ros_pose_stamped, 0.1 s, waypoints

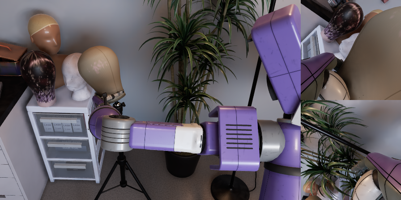R 439 -73 1058, 5 100 -6, 94 -7 -33, 96, tips 15 -12 123, 21 106 124, 4 106 125, -13 107 122. L 536 604 854, 90 -43 -12, -38 -88 27, 96, tips 20 14 122, 19 -104 124, 3 -100 125, -13 -95 122. Camera -469 408 1574, 80 1 -60, 2 -100 1
right_pose: {position: {x: 0.4392, y: -0.0728, z: 1.0580}, orientation: {x: -0.606, y: -0.406, z: -0.408, w: 0.549}}
right_gripper: {position: 0.0960}
right_thumb: {thumb_x: 0.0149, thumb_y: -0.0120, thumb_z: 0.1231}
right_index: {index_x: 0.0211, index_y: 0.1056, index_z: 0.1242}
right_middle: {middle_x: 0.0039, middle_y: 0.1063, middle_z: 0.1253}
right_ring: {ring_x: -0.0126, ring_y: 0.1067, ring_z: 0.1216}
left_pose: {position: {x: 0.5355, y: 0.6043, z: 0.8537}, orientation: {x: 0.747, y: -0.064, z: 0.620, w: 0.233}}
left_gripper: {position: 0.0960}
left_thumb: {thumb_x: 0.0201, thumb_y: 0.0142, thumb_z: 0.1222}
left_index: {index_x: 0.0192, index_y: -0.1038, index_z: 0.1236}
left_middle: {middle_x: 0.0029, middle_y: -0.1004, middle_z: 0.1251}
left_ring: {ring_x: -0.0132, ring_y: -0.0955, ring_z: 0.1217}

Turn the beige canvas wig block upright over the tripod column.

right_pose: {position: {x: 0.4393, y: -0.0731, z: 1.0580}, orientation: {x: -0.606, y: -0.406, z: -0.408, w: 0.549}}
left_pose: {position: {x: 0.5337, y: 0.5995, z: 0.8582}, orientation: {x: 0.727, y: -0.117, z: 0.653, w: 0.178}}
left_gripper: {position: 0.0864}
left_thumb: {thumb_x: 0.0080, thumb_y: -0.0028, thumb_z: 0.1233}
left_index: {index_x: 0.0215, index_y: -0.0809, index_z: 0.1265}
left_middle: {middle_x: 0.0049, middle_y: -0.0884, middle_z: 0.1251}
left_ring: {ring_x: -0.0119, ring_y: -0.0917, ring_z: 0.1215}
